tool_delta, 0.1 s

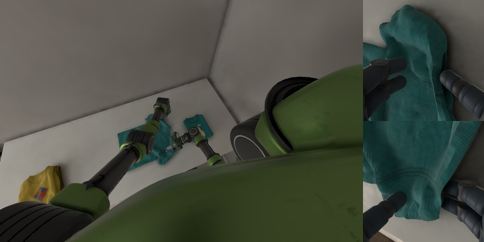R -79 897 190, -50 84 -21, 77 54 33, 37, tips 0 -27 146, 12 27 146, -12 26 147. L -190 897 454, -55 83 -9, 77 55 34, 37, tips 0 27 145, 12 -26 146, -12 -26 147. Base. Camera 940, 0 90 43, 100 0 0

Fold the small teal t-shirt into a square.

R500497500t500500500i500500500m500501500 L500497500500500500501t500500500i500500500m500500500 B500500500
